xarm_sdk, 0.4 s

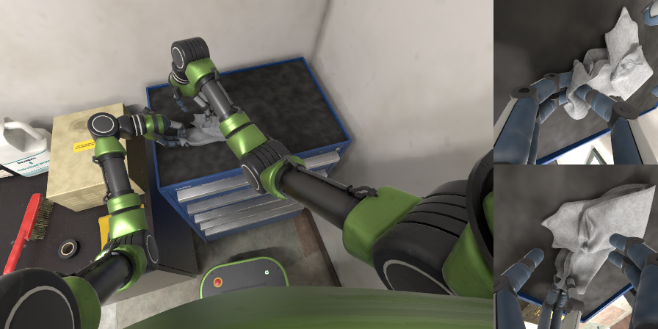R 658 60 675, -9 -14 -99, -56 -81 17, 81, tips 0 -49 146, 12 48 147, -12 49 147. L 593 128 630, 14 -52 -85, 22 -82 53, 0, tips 0 7 145, 12 -9 146, -12 -9 147. Base. Camera 98 -10 1311, 45 -9 -89, -18 -98 0
right.set_servo_cartesian([658.2, 60.4, 675.2, 170.4, 0.0, -34.5])
right.set_gripper_position(543)
right.move_thumb(0.0, -49.2, 145.7)
right.move_index(11.5, 48.5, 146.7)
right.move_middle(-11.5, 48.5, 146.7)
left.set_servo_cartesian([592.8, 127.7, 629.8, 147.7, 0.0, 15.3])
left.set_gripper_position(0)
left.move_thumb(0.0, 6.7, 145.2)
left.move_index(11.5, -9.2, 146.5)
left.move_middle(-11.5, -9.1, 146.5)
base.move(0.0, 0.0, 0.0)

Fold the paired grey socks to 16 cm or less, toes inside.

right.set_servo_cartesian([659.0, 59.5, 644.0, 170.3, 0.0, -34.5])
right.set_gripper_position(545)
right.move_thumb(0.0, -49.4, 145.7)
right.move_index(11.5, 48.0, 147.0)
right.move_middle(-11.5, 49.2, 146.7)
left.move_thumb(0.0, -17.3, 131.2)
left.move_index(11.5, 9.3, 137.7)
left.move_middle(-11.5, 10.2, 136.8)
base.move(-0.1, 0.0, 0.0)
